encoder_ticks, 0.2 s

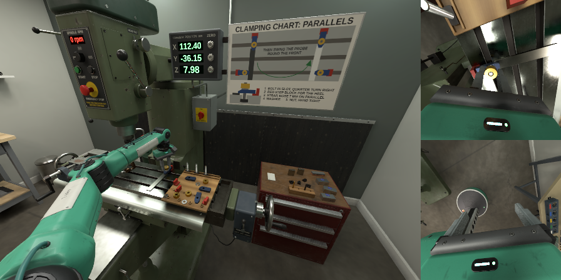R joints 162 71 -124 111 -57 115 -140, 393 -423 380, 0 0 -100, 0 -100 0, 110. L joints 73 61 -66 54 78 -93 66, 638 671 42, 1 0 -100, -97 26 0, 29. Torso joints 677. Base. Head 32 24. Camera 133 50 553, 77 48 -41, 53 -85 0
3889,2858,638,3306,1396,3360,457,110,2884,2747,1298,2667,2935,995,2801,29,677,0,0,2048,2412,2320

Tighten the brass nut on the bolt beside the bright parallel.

3889,2857,638,3306,1396,3360,457,110,2902,2749,1267,2662,2954,1002,2482,0,677,0,0,2048,2412,2320
